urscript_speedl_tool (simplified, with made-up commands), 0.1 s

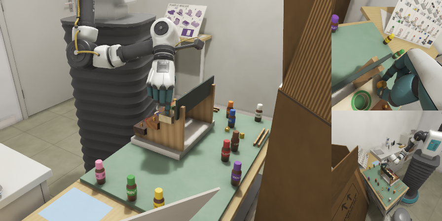R 4 351 742, 0 100 0, -7 0 -100, 6, tips 15 31 125, 16 61 126, 7 44 68, -10 41 60, -21 40 55. Base. Camera 513, 0 43 90, 100 0 0

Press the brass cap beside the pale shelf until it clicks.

speedl(in_tool([0.000, 0.000, 0.000, 0.00, 0.00, 0.00]), a=5)
rq_move(221)
set_thumb([0.000, -0.032, 0.001])
set_index([-0.008, 0.024, 0.000])
set_middle([0.001, 0.001, 0.022])
set_ring([0.002, -0.002, 0.023])
set_little([-0.005, 0.001, 0.010])
set_base([0.000, 0.000, 0.00])
